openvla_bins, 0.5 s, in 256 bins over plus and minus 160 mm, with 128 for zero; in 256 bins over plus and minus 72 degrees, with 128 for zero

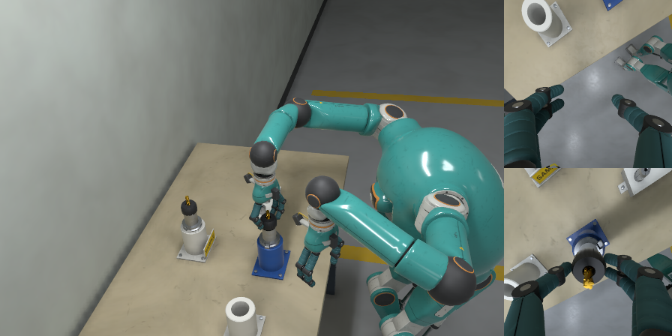R 47 150 1421, 7 80 60, 69 -47 54, 45, tips 0 -32 145, 12 31 146, -12 31 146. L 165 240 1152, 7 80 59, 76 -43 49, 70, tips 0 44 146, 12 -43 147, -12 -43 147. Base. Camera 1163, -7 -80 -60

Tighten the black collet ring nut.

128 128 128 133 181 168 54 128 149 120 128 112 123 128 113 124 128 128 128 128 128 128 143 128 128 128 128 128 128 128 128 128 128 128 128
